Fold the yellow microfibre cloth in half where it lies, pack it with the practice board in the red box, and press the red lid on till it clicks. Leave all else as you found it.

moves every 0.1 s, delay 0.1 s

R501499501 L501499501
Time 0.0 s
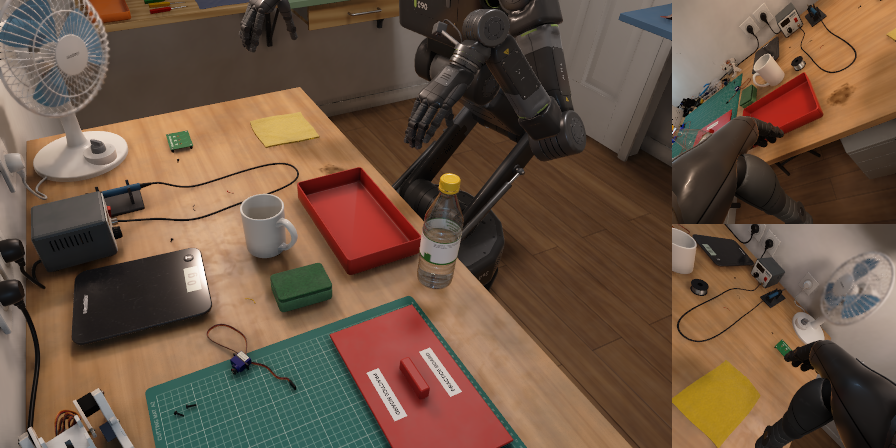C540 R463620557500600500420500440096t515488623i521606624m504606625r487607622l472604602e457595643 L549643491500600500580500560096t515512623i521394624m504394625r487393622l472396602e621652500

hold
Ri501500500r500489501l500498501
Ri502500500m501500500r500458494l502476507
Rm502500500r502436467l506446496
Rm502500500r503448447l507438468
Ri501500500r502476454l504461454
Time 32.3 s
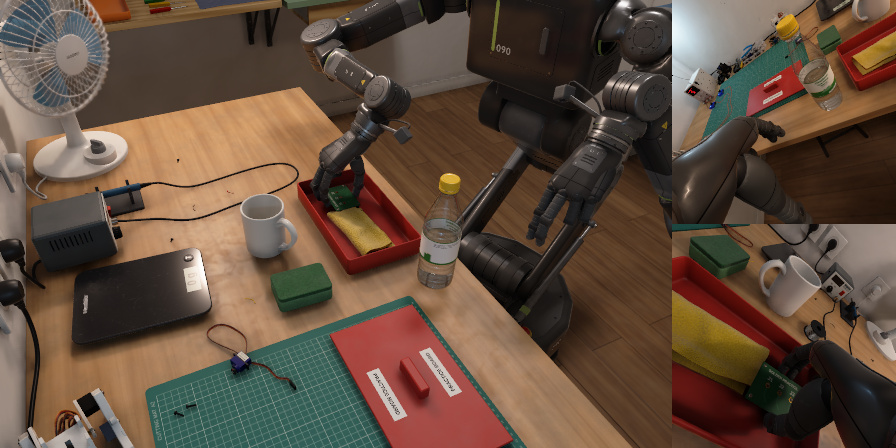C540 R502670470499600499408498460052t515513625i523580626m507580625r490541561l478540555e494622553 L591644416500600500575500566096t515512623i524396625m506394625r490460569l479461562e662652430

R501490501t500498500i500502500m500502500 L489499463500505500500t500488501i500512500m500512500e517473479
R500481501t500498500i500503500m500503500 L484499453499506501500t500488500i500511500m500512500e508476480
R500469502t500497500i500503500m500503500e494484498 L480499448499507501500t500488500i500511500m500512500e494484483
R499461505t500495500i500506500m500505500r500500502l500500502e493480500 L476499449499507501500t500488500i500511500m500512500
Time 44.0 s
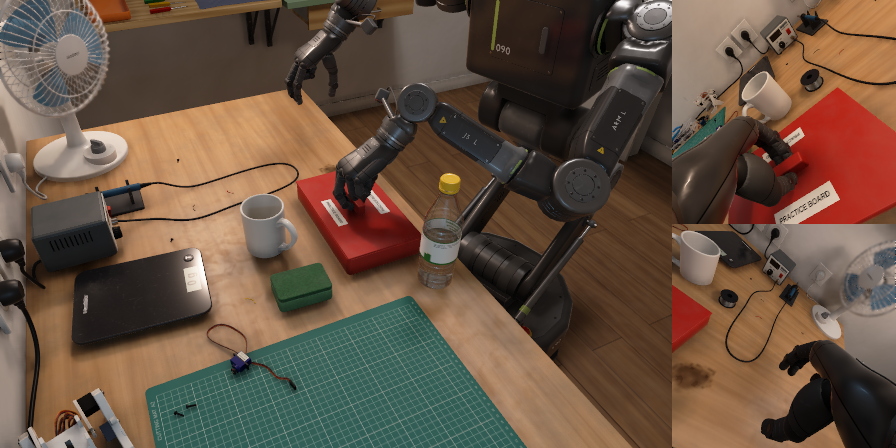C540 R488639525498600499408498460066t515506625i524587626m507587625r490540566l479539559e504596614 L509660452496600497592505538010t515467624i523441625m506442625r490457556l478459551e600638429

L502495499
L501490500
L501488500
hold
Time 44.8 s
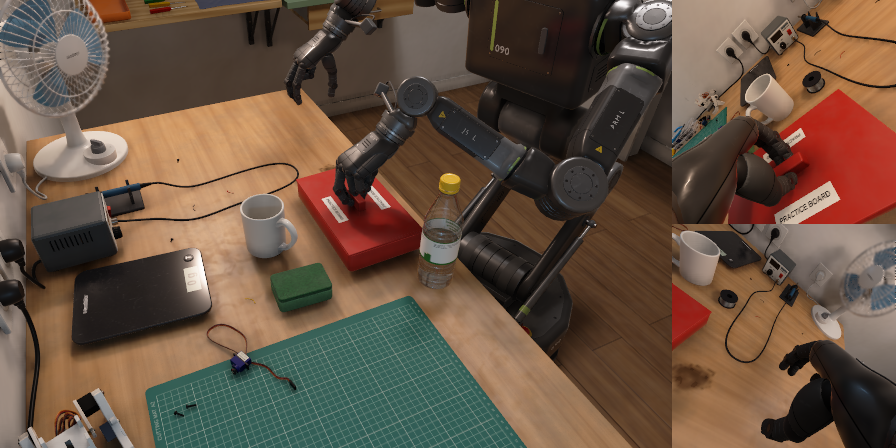C540 R488639525498600499408498460066t515506625i524587626m507587625r490540566l479539559e503596614 L509657452497600497592504538010t515467624i523441626m506441625r490457556l478459551e599637428

hold
L501500500
L501502500
L502504500
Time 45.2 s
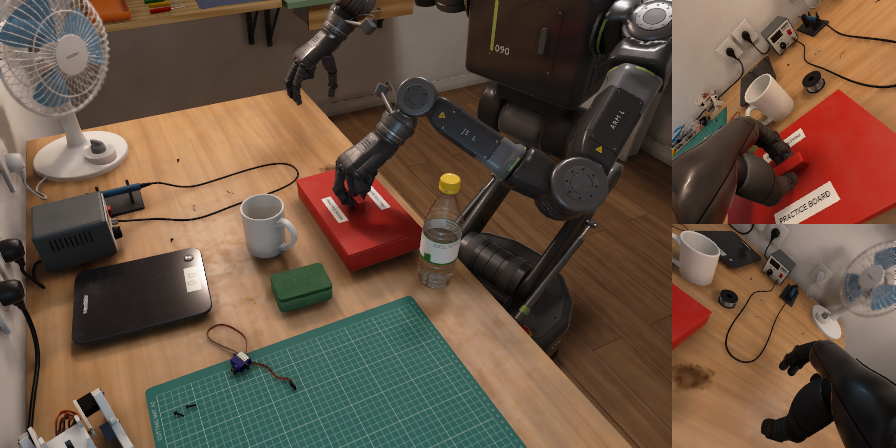C540 R488639525498600499408498460066t515506625i524587626m507587625r490540566l479539559e504596614 L509658452497600497592504538010t515467624i523441626m506441625r490457556l478459551e599637428

L502503500
L501502500
hold
L501497500
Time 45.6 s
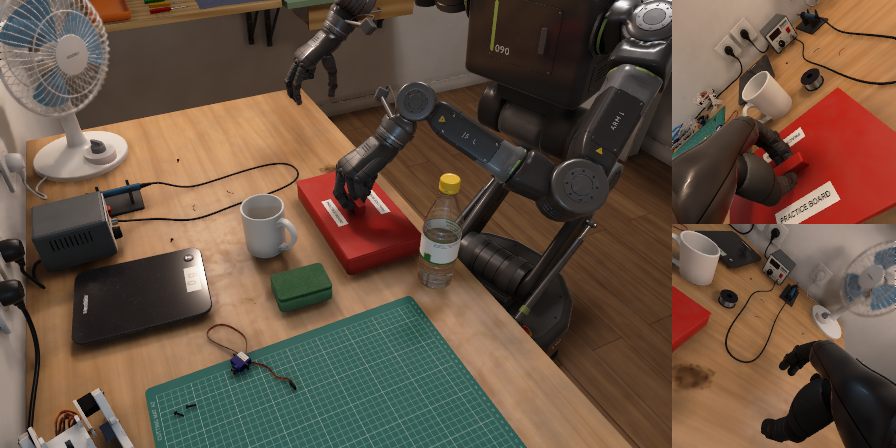C540 R488639525498600499408498460066t515506625i524587626m507587625r490540566l479539559e504596614 L509660452497600497592504538010t515467624i523441626m506441625r490457556l478459551e600638429

Le499496498
hold
hold
hold
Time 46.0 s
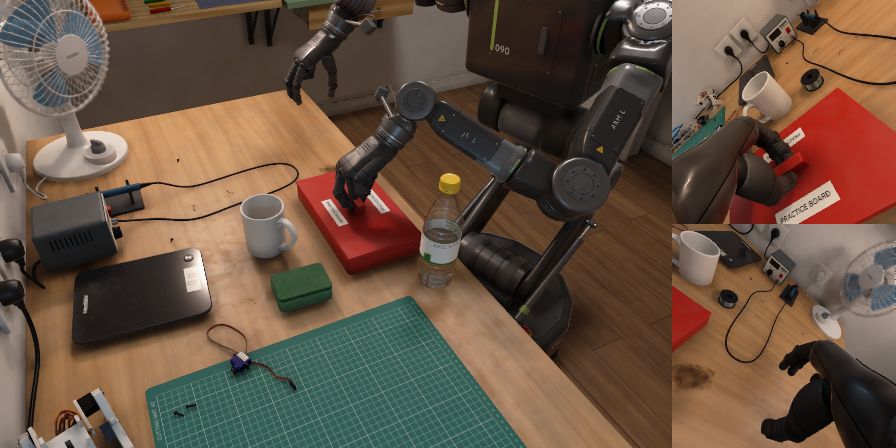C540 R488639525498600499408498460066t515506625i524587626m507587625r490540566l479539559e504596614 L509660452497600497592504538010t515467624i523441626m506441625r490457556l478459551e600637428

L501499500t501488496i499507497m499506497
L501497500t500499500i500501500m500501500
L501492500t500501500i500499500m500499500
L502485500t500501500i500498500m500498500
L502477500t500501500i500498500m500498500
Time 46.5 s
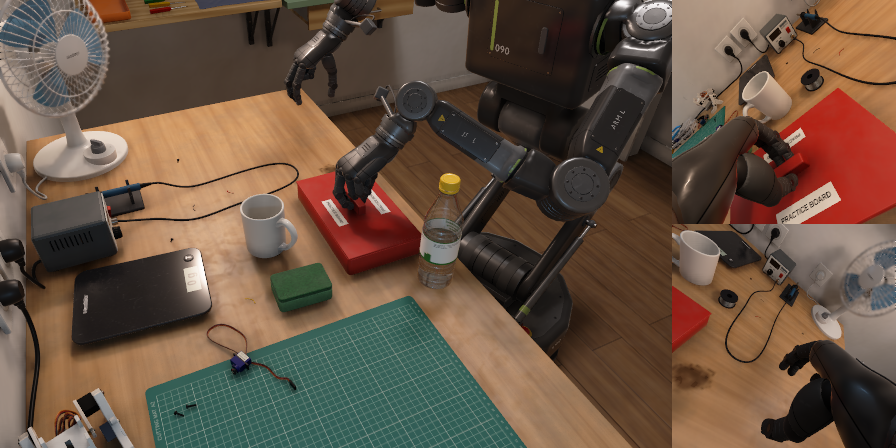C540 R488639525498600499408498460066t515506625i524587626m507587625r490540566l479539559e504596614 L509658452497600497592504538014t515469624i523440626m506440626r490457556l478459551e599636428

L503471501t500502500i500497500m500497500
L506464503t500508500i500491500m500491500r500501504l500501501
L510461504t500512500i500487500m500487500l501502505e491477490
L515459506t500509500r500502507l500501504e494467483
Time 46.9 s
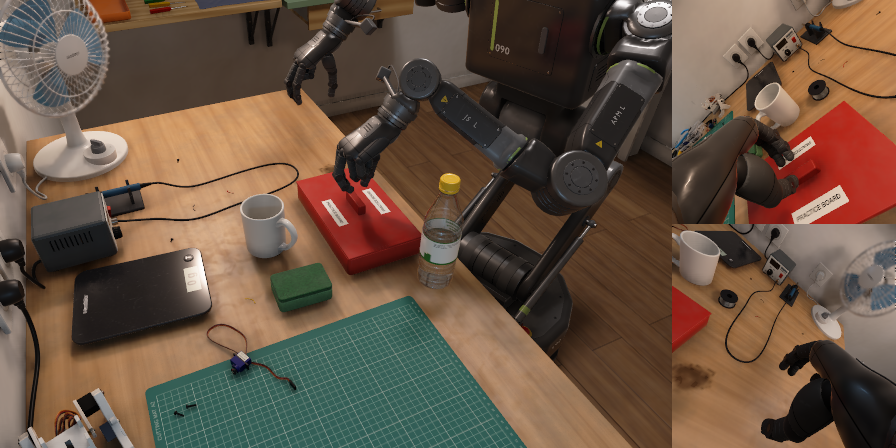C540 R488639525498600499408498460066t515506625i524587626m507587625r490540566l479539559e503596614 L510646453497600498592504538024t515474624i523434626m506434626r490458557l478459552e596630426

R502498500 L518460506l500501503e496462480
L516468506r500500503l500500502e497472488
L512477504r500500502e497484495
L506487503r500500502l500500502
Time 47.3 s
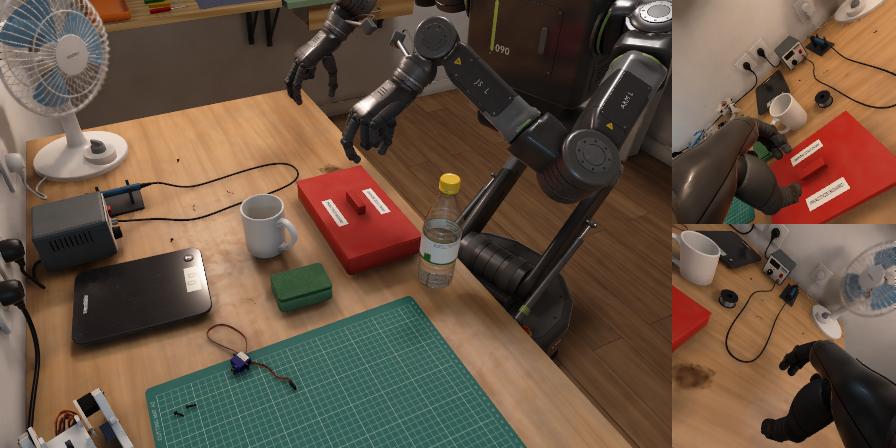C540 R488639525498600499409498460066t515506625i524587626m507587625r490540566l479539559e504596614 L516632455497600497592504538040t515481624i523426626m506426626r490459563l478460556e595619420

hold
L501499500r500500502l500500502
hold
Lr500501501
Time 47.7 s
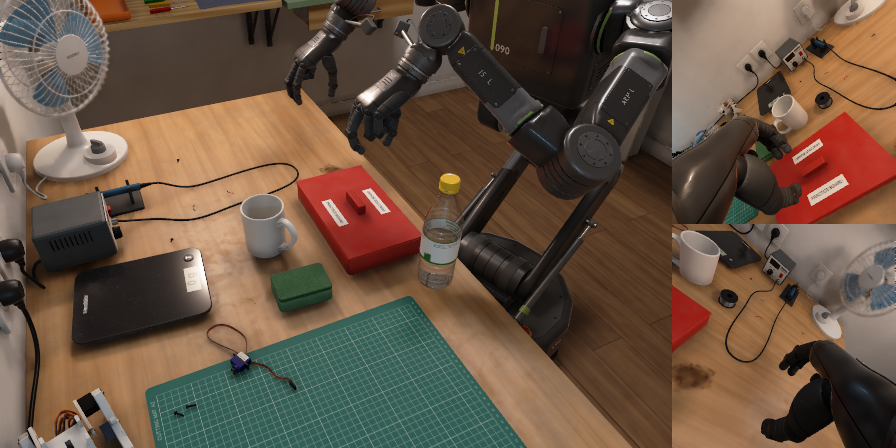C540 R488639525498600499408498460066t515506625i524587626m507587625r490540566l479539559e504596614 L517630456497600497592504538040t515481624i523426626m506426626r490459565l478460558e594618420

Ll501500501
hold
hold
hold
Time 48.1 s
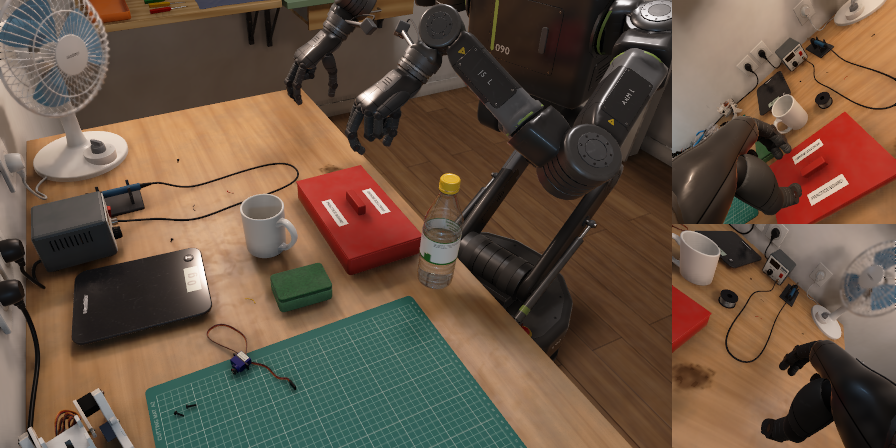C540 R488639525498600499408498460066t515506625i524587626m507587625r490540566l479539559e504596614 L517630456497600497592504538040t515481624i523426626m506426626r490460566l479460559e594618420

hold
hold
hold
hold
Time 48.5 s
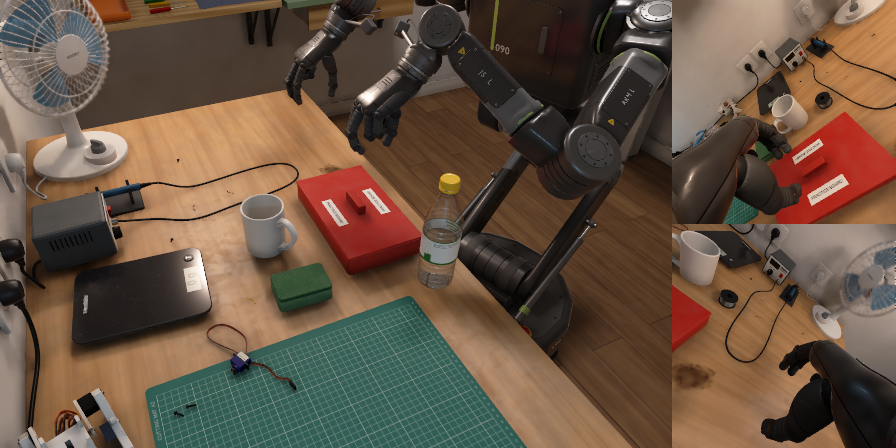C540 R488639525498600499408498460066t515506625i524587626m507587625r490540566l479539559e504596614 L517630456497600497592504538040t515481624i523426626m506426626r490460566l479460559e594618420

done
